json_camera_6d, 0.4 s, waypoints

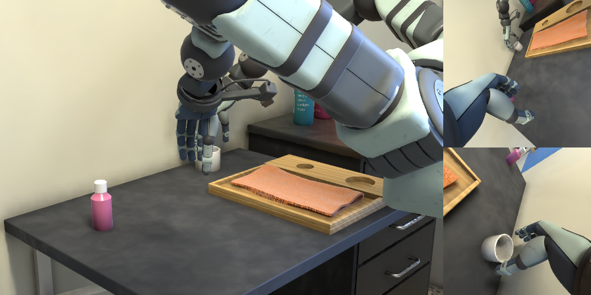R -30 -17 1440, -11 86 49, -90 12 -42, 73, tips 13 -4 105, 17 81 107, 3 82 105, -11 83 102. L -30 20 964, -1 96 29, 23 28 -93, 51, tips 13 -8 105, 18 -71 105, 3 -71 105, -10 -71 102. Base. Camera 467, 0 -96 -29
{"right": {"position": [-0.030, -0.017, 1.440], "rotation": [0.428, 0.489, -0.761, -0.897, 0.124, -0.424], "gripper": 0.073, "thumb": [0.013, -0.004, 0.105], "index": [0.017, 0.081, 0.107], "middle": [0.003, 0.082, 0.105], "ring": [-0.011, 0.083, 0.102]}, "left": {"position": [-0.030, 0.020, 0.964], "rotation": [0.973, -0.055, 0.223, 0.229, 0.283, -0.931], "gripper": 0.051, "thumb": [0.013, -0.008, 0.105], "index": [0.018, -0.071, 0.105], "middle": [0.003, -0.071, 0.105], "ring": [-0.010, -0.071, 0.102]}, "base": [0.000, 0.000, 0.000]}

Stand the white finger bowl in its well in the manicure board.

{"right": {"position": [-0.031, 0.011, 1.449], "rotation": [0.428, 0.488, -0.761, -0.897, 0.124, -0.425], "gripper": 0.052, "thumb": [0.013, 0.008, 0.104], "index": [0.017, 0.074, 0.105], "middle": [0.003, 0.071, 0.105], "ring": [-0.011, 0.073, 0.102]}, "left": {"position": [-0.030, 0.020, 0.964], "rotation": [0.973, -0.056, 0.223, 0.229, 0.283, -0.931], "gripper": 0.051, "thumb": [0.013, -0.008, 0.105], "index": [0.018, -0.071, 0.105], "middle": [0.003, -0.071, 0.106], "ring": [-0.010, -0.071, 0.102]}, "base": [0.000, 0.000, 0.000]}
